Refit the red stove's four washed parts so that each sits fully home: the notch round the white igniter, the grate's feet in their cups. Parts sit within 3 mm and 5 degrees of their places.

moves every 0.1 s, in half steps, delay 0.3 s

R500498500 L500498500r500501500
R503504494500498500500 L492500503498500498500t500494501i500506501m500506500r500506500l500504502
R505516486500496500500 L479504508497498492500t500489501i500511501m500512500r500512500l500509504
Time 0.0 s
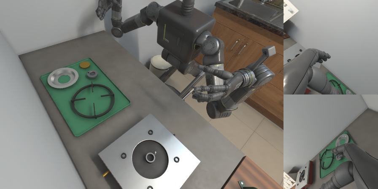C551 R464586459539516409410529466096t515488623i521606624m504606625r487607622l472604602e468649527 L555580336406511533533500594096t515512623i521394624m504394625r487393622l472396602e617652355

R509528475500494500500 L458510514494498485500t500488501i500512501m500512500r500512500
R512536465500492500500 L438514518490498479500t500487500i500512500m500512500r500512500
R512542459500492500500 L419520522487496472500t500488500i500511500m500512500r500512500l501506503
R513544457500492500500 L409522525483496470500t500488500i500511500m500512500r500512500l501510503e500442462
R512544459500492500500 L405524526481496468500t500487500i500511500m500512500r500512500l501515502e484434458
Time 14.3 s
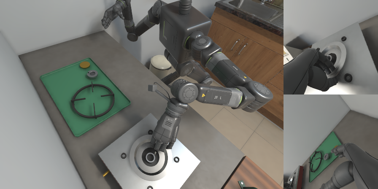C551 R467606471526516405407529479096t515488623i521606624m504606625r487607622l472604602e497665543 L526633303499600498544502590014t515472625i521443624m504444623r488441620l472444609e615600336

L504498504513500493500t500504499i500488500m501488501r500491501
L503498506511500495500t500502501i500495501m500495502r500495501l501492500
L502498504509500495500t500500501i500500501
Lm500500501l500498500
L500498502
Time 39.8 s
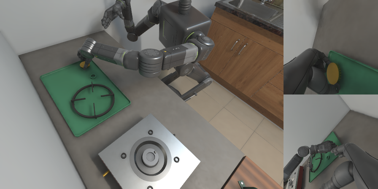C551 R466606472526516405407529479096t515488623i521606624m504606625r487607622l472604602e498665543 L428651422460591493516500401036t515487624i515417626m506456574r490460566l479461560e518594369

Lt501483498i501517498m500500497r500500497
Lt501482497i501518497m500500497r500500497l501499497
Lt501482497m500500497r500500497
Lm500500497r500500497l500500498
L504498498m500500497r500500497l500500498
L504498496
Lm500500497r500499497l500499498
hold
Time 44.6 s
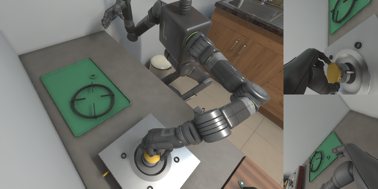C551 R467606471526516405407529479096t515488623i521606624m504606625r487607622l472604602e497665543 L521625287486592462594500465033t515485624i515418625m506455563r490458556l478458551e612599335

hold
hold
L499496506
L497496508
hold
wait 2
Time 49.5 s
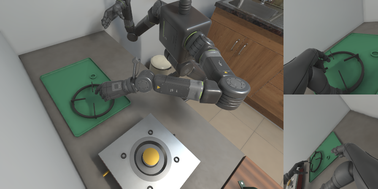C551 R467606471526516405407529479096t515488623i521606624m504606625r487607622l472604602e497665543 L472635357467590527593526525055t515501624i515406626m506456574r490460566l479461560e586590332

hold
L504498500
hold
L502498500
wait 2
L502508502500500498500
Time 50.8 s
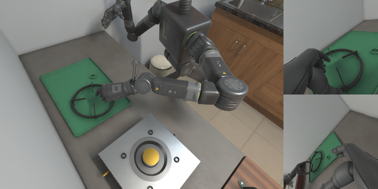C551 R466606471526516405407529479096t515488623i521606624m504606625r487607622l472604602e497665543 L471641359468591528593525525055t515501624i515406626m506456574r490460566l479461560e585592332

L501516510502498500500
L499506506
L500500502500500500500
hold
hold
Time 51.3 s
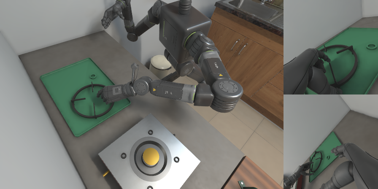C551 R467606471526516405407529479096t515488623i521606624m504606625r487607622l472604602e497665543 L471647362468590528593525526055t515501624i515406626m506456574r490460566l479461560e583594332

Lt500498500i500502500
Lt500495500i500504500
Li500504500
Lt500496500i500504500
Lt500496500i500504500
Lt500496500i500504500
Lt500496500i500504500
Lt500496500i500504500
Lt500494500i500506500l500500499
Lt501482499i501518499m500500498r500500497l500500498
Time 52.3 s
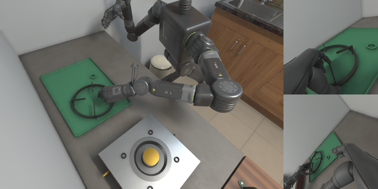C551 R467606471526516405407529479096t515488623i521606624m504606625r487607622l472604602e497665543 L471647362468590528593525526042t515492624i515414626m506456573r490460565l479461559e583594332

Lt502470496i502529496m500500497l500500497
Lt502468495i503531495m500500497r500500497l501500497
Lt502467494i503533494m500500497r500500497
Lt502467494m500500497r500500497l501499498
Lm500500497r500500497l500500498
Lm500500497r500500497l500500498
Lm500500497l500500498
Lm500500497r500499497l500499498
hold
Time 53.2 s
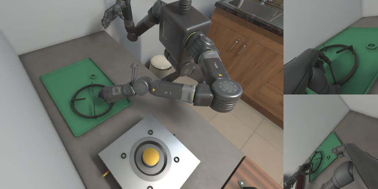C551 R467606471526516405407529479096t515488623i521606624m504606625r487607622l472604602e497665543 L471647362468591528593525526040t515490625i515415626m506456567r490460559l479460554e583594332

Lm500499498l500499498
hold
Lm500499498r500499499l500499499
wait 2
L502484502r499498499
L502466502e506486501
L502444500e506478503
L504428498e514476501
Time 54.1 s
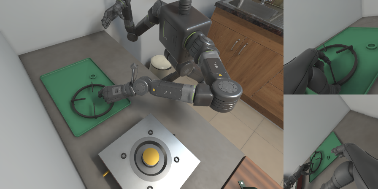C551 R466606471526516405407529479096t515488623i521606624m504606625r487607622l472604602e497665543 L471646362469591528594524526041t515491625i515415626m506455562r490458556l478458551e583594332

L513416491500492504500e522480502
L524412478500484502500
L538422462500476502500
L547440453498468502500
L550458449498466502500
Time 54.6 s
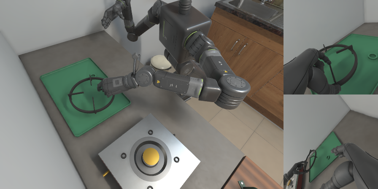C551 R467606471526516405407529479096t515488623i521606624m504606625r487607622l472604602e498664543 L473628359466590526592525531041t515491625i515415626m506455562r490457556l478458551e588588332

L550470447500464502500
L552480447500464500500t501467494
L552484447500464500500
L552486449498466502500
L552490449498466502500
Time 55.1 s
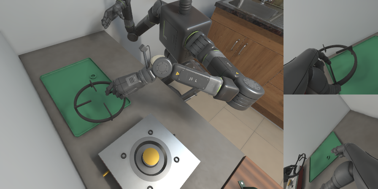C551 R467606471526516405407529479096t515488623i521606624m504606625r487607622l472604602e498665543 L488618344459590513575525561041t515491625i515415626m506455562r490457556l478458551e601592333

L550494449498464500500
L550496449498464500500
L550498449498464500500
L550498449498464502500
L550498449498466502500
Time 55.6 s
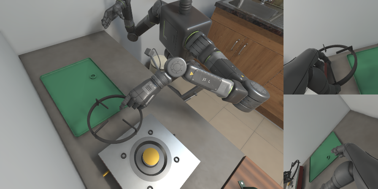C551 R467606471526516405407529479096t515488623i521606624m504606625r487607622l472604602e498665543 L500617330457590500554525580041t515491625i515415626m506455562r490457556l478458551e610597335

L550500449500466500500
L550504449500464500500
L545508450498466500500
L541512456498470500500
L536514464498474500500
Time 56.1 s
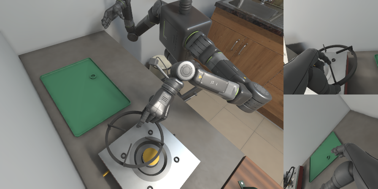C551 R467606471526516405407529479096t515488623i521606624m504606625r487607622l472604602e498665543 L515619313459590486521525595041t515491625i515415626m506455562r490457556l478458551e616600337

L525518476498482500500e506510505
L515520488498490500500e504510504
L506510497e502506502
L500498502496498500500e498500502
L500494504e496500502
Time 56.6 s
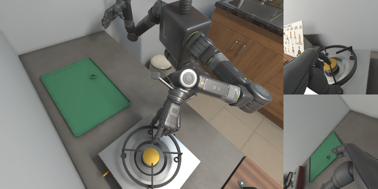C551 R467606471526517405407529479096t515488623i521606624m504606625r487607622l472604602e497665543 L522624305463590479505524597041t515491625i515415625m506455562r490457556l478458551e619603338

hold
hold
hold
Lt501467494
hold
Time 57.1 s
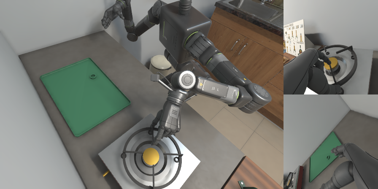C551 R467606471526517405407529479096t515488623i521606624m504606625r487607622l472604602e497665543 L522624305463590478504525597041t515491625i515415626m506455562r490457556l478458551e619603338

L500494504
hold
hold
hold
L500504504498502500500
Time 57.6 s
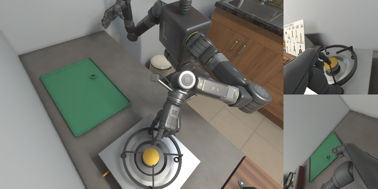C551 R467606471526516405407529479096t515488623i521606624m504606625r487607622l472604602e497665543 L522624305463590478504525597040t514491625i515415626m506455562r490457556l478458551e618603338

L500512504
L500514502
L500514502t501475496i503525496
L500512502t500492500i501509500
L500506502t500501500i500499500
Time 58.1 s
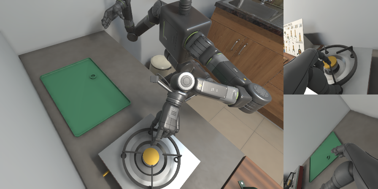C551 R467606471526516405407529479096t515488623i521606624m504606625r487607622l472604602e497665543 L521627305463590478505525597040t514491625i515415626m506455562r490457556l478458551e619603338

L502502504t500501500
L502500504t500501500i500498500
Lt500501500i500498500
Lt500506500i500495500m500501502r500501501l500501501
Lt500508500i500492500m500501506r500501502l500500503
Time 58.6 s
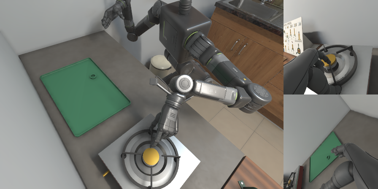C551 R467606471526516405407529479096t515488623i521606624m504606625r487607622l472604602e497665543 L521629305463590478505526596045t514494624i515412625m506455562r490457556l478458551e619604338

Lt500506500i500495500r500502506l500501503
Lt501503500m500500506r500501504l501502506
Lt501500500m500500506r501503504
L500496502r501502503l500500503
L500482502m500500503r500501503l501500502
L500462502m500500502
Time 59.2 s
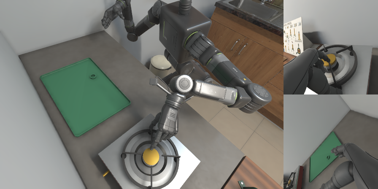C551 R467606471526516405407529479096t515488623i521606624m504606625r487607622l472604602e497665543 L522629305463590477505526596055t515501625i515406626m506456571r490460561l478461557e619604338

L502438504r500500502
L505420511r500499501l500500501
L515410526r500499501
L526412543498500500500r500499501
L530424555496500500500
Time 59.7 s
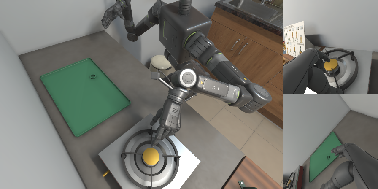C551 R467606471526516405407529479096t515488623i521606624m504606625r487607622l472604602e497665543 L522618306463590478505526596055t515501625i515406626m506456574r490461565l479461559e618602337

L532444558496498500500
L527464545496498502500
L519480532
L510490517
hold
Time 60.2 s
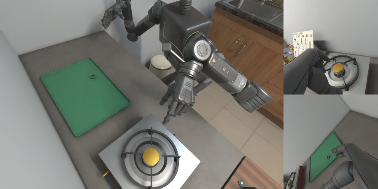C551 R467606471526516405407529479096t515488623i521606624m504606625r487607622l472604602e497665543 L530600319462589474503529596055t515501625i515406626m506456574r490460566l479461560e617600337

hold
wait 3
L500500502
hold
hold
hold
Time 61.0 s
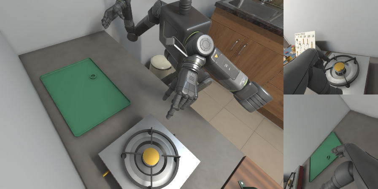C551 R467606471526516405407529479096t515488623i521606624m504606625r487607622l472604602e497665543 L531599320462589474503529596055t515501625i515406626m506456574r490460566l479461560e617600337

hold
hold
hold
hold
hold
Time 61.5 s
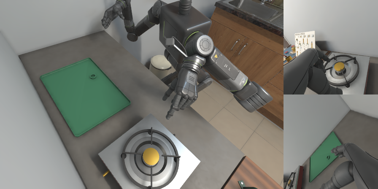C551 R467606471526516405407529479096t515488623i521606624m504606625r487607622l472604602e497665543 L531600320462589474503529596055t515501625i515406626m506456574r490460566l479461560e617600337

hold
hold
hold
hold
hold
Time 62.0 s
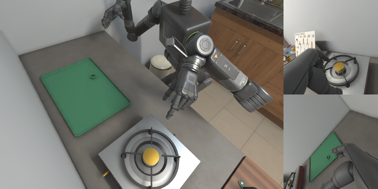C551 R467606471526516405407529479096t515488623i521606624m504606625r487607622l472604602e497665543 L531600320462589474503529596055t515501625i515406626m506456574r490460566l479461560e617600337

done
